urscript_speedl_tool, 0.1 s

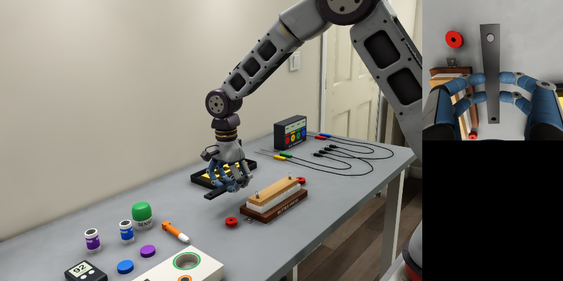R 21 429 883, 0 100 0, -70 0 72, 19, tips 18 -18 129, 18 17 129, -18 17 129, -18 -17 130. Base. Camera 483, -2 30 95, 100 7 0

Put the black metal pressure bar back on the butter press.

speedl(in_tool([-0.134, -0.155, -0.028, -0.05, 0.01, 0.09]), a=5)
rq_move(247)
set_thumb([0.000, 0.000, 0.000])
set_index([0.000, 0.000, 0.000])
set_middle([0.000, 0.000, 0.000])
set_ring([0.000, 0.000, 0.000])
set_base([0.000, 0.000, 0.00])
